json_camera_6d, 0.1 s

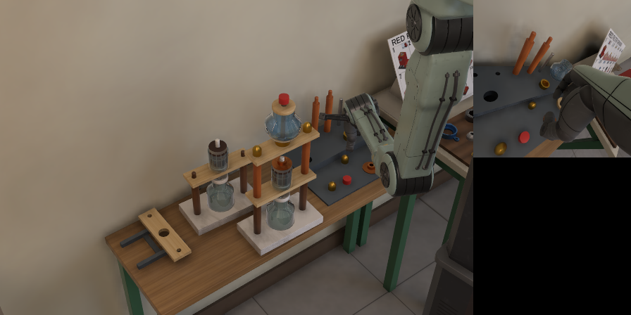R 346 -50 2058, 2 72 70, 28 -67 69, 20, tips 22 29 129, 23 83 130, 8 53 90, -13 48 80. Base. Camera 1509, -2 -73 -68
{"arm": {"position": [0.346, -0.050, 2.058], "rotation": [-0.961, -0.175, 0.214, 0.276, -0.673, 0.686], "gripper": 0.020, "thumb": [0.022, 0.029, 0.129], "index": [0.023, 0.083, 0.130], "middle": [0.008, 0.053, 0.090], "ring": [-0.013, 0.048, 0.080]}, "base": [0.000, 0.000, 0.000]}

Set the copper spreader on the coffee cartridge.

{"arm": {"position": [0.381, -0.027, 2.087], "rotation": [-0.963, -0.167, 0.211, 0.267, -0.687, 0.675], "gripper": 0.019, "thumb": [0.022, 0.029, 0.129], "index": [0.023, 0.083, 0.130], "middle": [0.008, 0.053, 0.089], "ring": [-0.013, 0.048, 0.080]}, "base": [0.000, 0.000, 0.000]}
